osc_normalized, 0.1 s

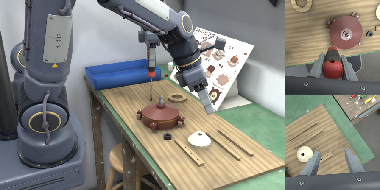R 465 -303 224, 38 -21 -90, -50 -87 0, 52. L 476 60 235, 0 0 -100, -31 -95 0, 33. Base. Camera 9 -875 568, 38 83 -41, 91 -42 0

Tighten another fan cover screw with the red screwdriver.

[0.000, 0.000, 0.000, 0.000, 0.000, 0.000, 0.06, 0.060, -0.006, 0.010, -0.006, -0.008, 0.304, 0.98, 0.000, 0.000, 0.000]
